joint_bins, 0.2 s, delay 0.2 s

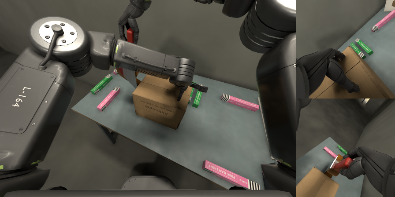R joints 125 4 -111 57 -42 69 161, 556 61 395, -8 -13 -99, 41 90 -16, 17, tips 12 27 104, 22 55 105, 6 58 105, -8 36 47, -18 35 43. L joints 109 -1 -108 94 68 -59 82, 487 -156 203, 3 -2 -100, -91 42 -4, 81, tips 14 11 102, 17 -89 104, 3 -89 105, -11 -90 102, -24 -87 86. Torso joints 671. Base. Head 0 50. Camera 130 2 577, 64 0 -77, 0 -100 0

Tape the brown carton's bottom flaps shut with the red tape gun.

131 133 127 127 136 131 124 8 129 128 128 127 127 127 128 128 128 128 128 128 128 128 128 128 128 128 128 128 128 128 229 128 128 128 128 128 128 128 128 128 128 128 128 128 128 128 128 128 128 128 128 128
